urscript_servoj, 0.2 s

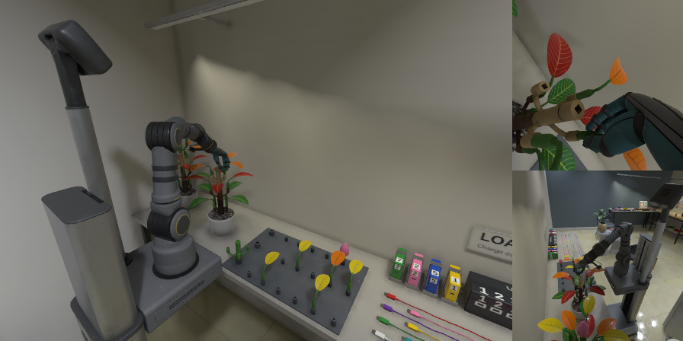R joints -15 2 20 103 -40 57 46, 455 158 346, 0 -29 -96, 100 0 0, 5, tips 12 30 105, 20 48 105, 5 47 105. Torso joints 581. Base. Camera -283 -624 715, 74 59 -34, 62 -78 -2
servoj([-0.2647, 0.0371, 0.3456, 1.7938, -0.7015, 0.9990, 0.8020])
rq_move(240)
set_thumb([0.012, 0.030, 0.105])
set_index([0.020, 0.048, 0.105])
set_middle([0.005, 0.047, 0.105])
set_torso([0.581])
set_base([0.000, 0.000, 0.0000])

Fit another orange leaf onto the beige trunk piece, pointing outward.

servoj([-0.2650, 0.0386, 0.3453, 1.8041, -0.7070, 0.9908, 0.8108])
rq_move(255)
set_thumb([0.013, 0.035, 0.103])
set_index([0.019, 0.045, 0.104])
set_middle([0.005, 0.044, 0.104])
set_base([0.000, 0.000, -0.0001])
